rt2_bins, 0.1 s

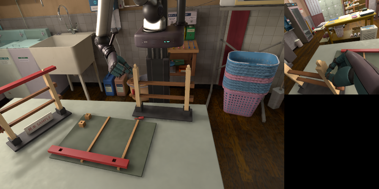R 415 -58 230, 4 80 -60, 100 -4 1, 0, tips 21 42 123, 22 54 125, 5 36 72, -10 40 66, -21 39 59. Base. Camera 1118 176 590, -81 -22 -55, -21 97 -8

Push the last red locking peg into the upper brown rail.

0 128 128 126 128 128 128 255 128 128 128 128 128 128 128 128 128 128 128 128 128 128 128 128 128 128
